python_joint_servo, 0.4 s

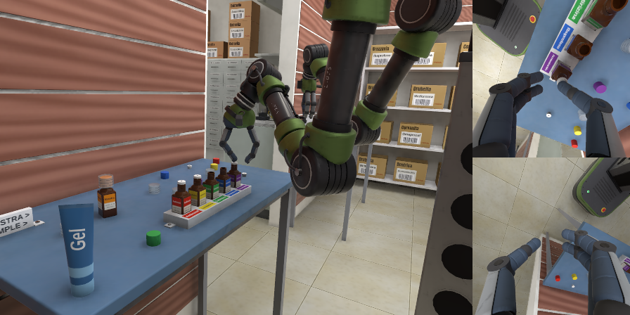R joints 17 20 124 -17 -111 -163, 500 -375 999, -5 5 -100, -70 71 7, 33, tips 0 -25 146, 12 24 146, -12 24 146. L joints -26 2 128 -33 -107 -134, 429 101 897, -5 -4 -100, 81 59 -7, 22, tips 0 18 143, 12 -21 146, -12 -20 147. Torso joints 568. Base. Camera -155 765 1091, 66 -72 -22, -74 -68 4
right.servo_j([0.296, 0.354, 2.161, -0.297, -1.930, -2.838])
right.gripper.move(0.033)
right.move_thumb(0.000, -0.025, 0.146)
right.move_index(0.012, 0.024, 0.146)
right.move_middle(-0.012, 0.024, 0.146)
left.servo_j([-0.462, 0.033, 2.227, -0.578, -1.875, -2.336])
left.gripper.move(0.022)
left.move_thumb(0.000, 0.018, 0.143)
left.move_index(0.012, -0.021, 0.146)
left.move_middle(-0.012, -0.020, 0.147)
torso.move(0.568)
base.move(0.000, 0.000, 0.000)

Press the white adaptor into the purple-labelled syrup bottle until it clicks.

right.servo_j([0.294, 0.359, 2.154, -0.298, -1.929, -2.837])
right.move_thumb(0.000, -0.026, 0.146)
right.move_index(0.012, 0.025, 0.147)
right.move_middle(-0.012, 0.025, 0.147)
left.servo_j([-0.456, 0.019, 2.195, -0.557, -1.849, -2.316])
left.gripper.move(0.027)
left.move_thumb(0.000, 0.024, 0.147)
left.move_index(0.012, -0.020, 0.146)
left.move_middle(-0.012, -0.021, 0.146)
torso.move(0.567)
